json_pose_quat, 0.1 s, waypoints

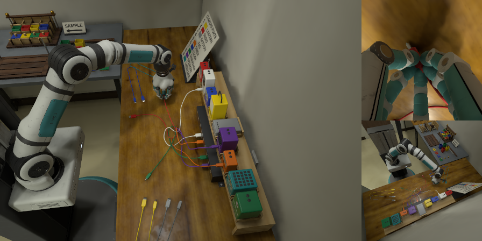R 539 403 28, 0 0 -100, -3 -100 0, 8, tips 0 -18 144, 12 -6 149, 6 6 147, -6 6 147, -12 -5 149. Base. Camera 509 -465 906, 8 62 -78, 99 -12 1
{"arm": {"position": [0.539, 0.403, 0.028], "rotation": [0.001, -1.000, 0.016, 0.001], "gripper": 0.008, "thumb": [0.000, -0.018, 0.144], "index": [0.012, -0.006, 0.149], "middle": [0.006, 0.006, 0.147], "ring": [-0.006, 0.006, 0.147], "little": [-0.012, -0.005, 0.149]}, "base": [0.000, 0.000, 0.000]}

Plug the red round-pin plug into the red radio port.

{"arm": {"position": [0.540, 0.397, 0.024], "rotation": [-0.002, -1.000, 0.015, -0.001], "gripper": 0.000, "index": [0.002, -0.001, 0.143], "middle": [0.000, -0.001, 0.142], "ring": [0.000, 0.001, 0.143], "little": [-0.002, 0.000, 0.143]}}
